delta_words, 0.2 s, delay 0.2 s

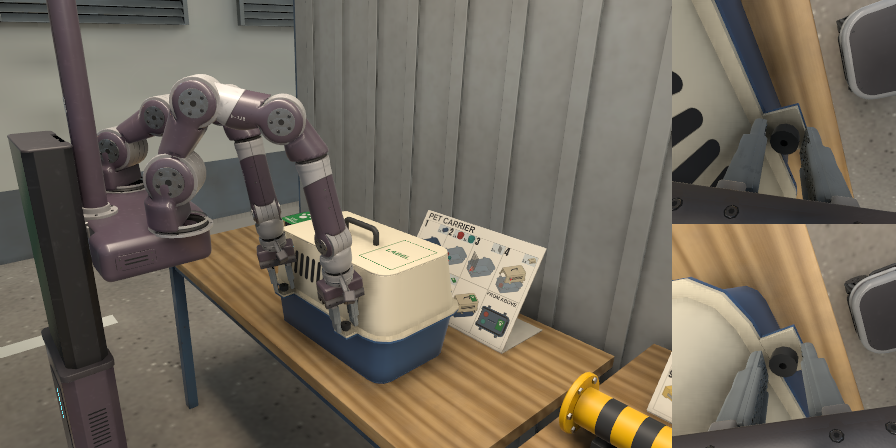R 19 614 1045, 12 98 15, -90 17 -41, 33. L -143 615 1247, 15 98 13, -98 17 -14, 33. Base. Camera 780, 0 33 94, 100 0 0

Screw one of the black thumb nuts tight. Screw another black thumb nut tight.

R left 1 up 1 near 1 tipnear 5 ccw 36 tipright 5 close 15 L left 1 tipnear 5 ccw 36 tipright 5 close 15 B500500500
